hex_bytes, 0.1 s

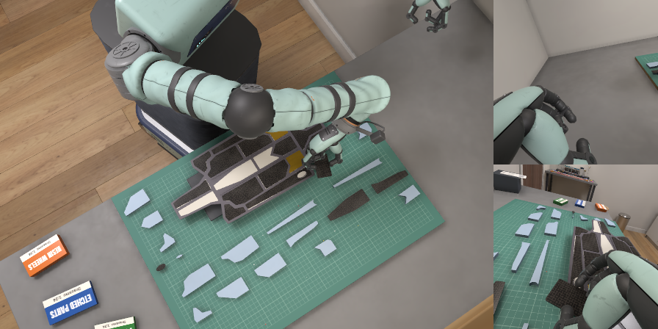R 175 944 259, 11 86 -49, -98 2 -19, 18, tips 14 18 91, 14 59 92, 5 37 54. L 417 882 591, -27 86 -42, -85 0 53, 15, tips 14 -20 90, 14 -59 92, 6 -37 62. Base. Camera 1016, 0 96 27, 100 0 0

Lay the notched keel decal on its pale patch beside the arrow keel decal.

7D58F97E86E28009F3F5A800800800800800800800800800800800800800800800D09800800800800800800800800800800800800
